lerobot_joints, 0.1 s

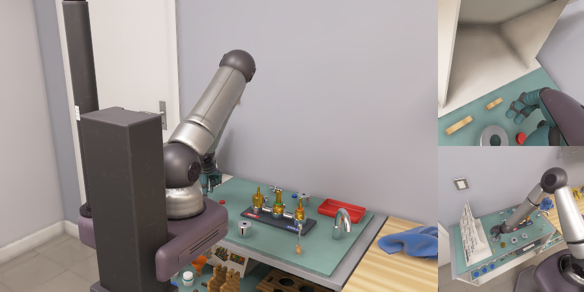R joints -3 55 31 109 45 -25 -61, 502 251 70, 0 -1 -100, 90 45 -1, 60, tips 15 9 124, 24 84 125, 6 84 126, -10 40 66, -21 39 59. Torso joints 738. Base. Camera -608 -609 724, 77 56 -32, 58 -81 -1
{"j1.pos": -2.7, "j2.pos": 54.6, "j3.pos": 31.2, "j4.pos": 109.4, "j5.pos": 45.0, "j6.pos": -25.1, "j7.pos": -61.2, "grip.pos": 62, "thumb_x.pos": 14.5, "thumb_y.pos": 9.3, "thumb_z.pos": 124.4, "index_x.pos": 23.7, "index_y.pos": 84.4, "index_z.pos": 125.3, "middle_x.pos": 6.3, "middle_y.pos": 84.1, "middle_z.pos": 125.6, "ring_x.pos": -9.8, "ring_y.pos": 40.0, "ring_z.pos": 65.8, "little_x.pos": -21.4, "little_y.pos": 39.0, "little_z.pos": 59.4, "t1.pos": 737.8, "forward.pos": 0.0, "left.pos": 0.0, "turn_left.pos": 0.0}

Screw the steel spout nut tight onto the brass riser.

{"j1.pos": -1.6, "j2.pos": 55.3, "j3.pos": 31.7, "j4.pos": 108.9, "j5.pos": 41.8, "j6.pos": -22.9, "j7.pos": -62.1, "grip.pos": 63, "thumb_x.pos": 14.7, "thumb_y.pos": 9.0, "thumb_z.pos": 124.4, "index_x.pos": 23.7, "index_y.pos": 84.5, "index_z.pos": 125.3, "middle_x.pos": 6.3, "middle_y.pos": 84.3, "middle_z.pos": 125.6, "ring_x.pos": -9.8, "ring_y.pos": 39.9, "ring_z.pos": 65.7, "little_x.pos": -21.5, "little_y.pos": 39.0, "little_z.pos": 59.9, "t1.pos": 737.8, "forward.pos": 0.0, "left.pos": 0.0, "turn_left.pos": 0.0}
